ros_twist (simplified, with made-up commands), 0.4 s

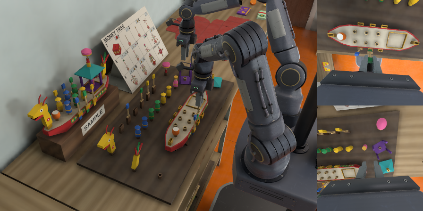R 525 -240 976, 0 0 -100, 0 -100 0, 22. L 358 10 949, -1 0 -100, 0 -100 0, 13. Base. Camera 81 943 1746, 33 -68 -65, -90 -44 0

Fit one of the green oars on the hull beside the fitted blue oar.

right_twist: {linear: {x: 0.001, y: 0.000, z: -0.001}, angular: {x: 0.00, y: 0.00, z: 0.00}}
right_gripper: {position: 0.022}
left_twist: {linear: {x: -0.008, y: 0.000, z: -0.007}, angular: {x: 0.00, y: 0.00, z: 0.00}}
left_gripper: {position: 0.010}
cmd_vel: {linear: {x: 0.000, y: 0.000}, angular: {z: 0.000}}
